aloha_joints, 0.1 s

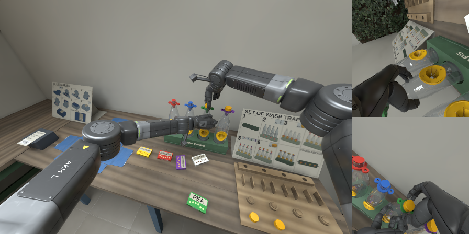R joints 106 26 -102 68 75 -68 55, 651 -171 308, -1 -1 -100, 99 -15 -1, 40, tips 14 19 124, 24 73 125, 6 74 125, -10 40 60, -22 40 55. L joints 83 2 -104 60 23 -4 -7, 646 -174 205, 89 -26 -37, 28 96 0, 53, tips 15 -12 125, 23 -81 125, 6 -79 125, -10 -43 56, -22 -42 51. Torso joints 359. Base. Head 0 36. Camera 84 -3 646, 80 0 -59, 0 -100 0
[1.454, 0.037, -1.812, 1.053, 0.395, -0.069, -0.129, 0.55, 0.015, -0.012, 0.125, 0.023, -0.081, 0.125, 0.006, -0.079, 0.125, -0.010, -0.043, 0.056, -0.022, -0.042, 0.051, 1.847, 0.458, -1.773, 1.195, 1.312, -1.194, 0.956, 0.41, 0.014, 0.019, 0.124, 0.024, 0.073, 0.125, 0.006, 0.074, 0.125, -0.010, 0.040, 0.060, -0.022, 0.040, 0.055, 0.359, 0.000, 0.000, 0.000, 0.002, 0.627]

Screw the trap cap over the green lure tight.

[1.454, 0.037, -1.812, 1.053, 0.396, -0.068, -0.129, 0.39, 0.018, -0.043, 0.118, 0.023, -0.063, 0.123, 0.006, -0.065, 0.121, -0.011, -0.043, 0.056, -0.022, -0.042, 0.051, 1.770, 0.534, -1.639, 1.141, 1.521, -1.055, 0.318, 0.41, 0.015, 0.019, 0.124, 0.024, 0.073, 0.125, 0.006, 0.075, 0.125, -0.010, 0.040, 0.064, -0.022, 0.040, 0.056, 0.358, 0.000, 0.000, 0.000, 0.004, 0.629]
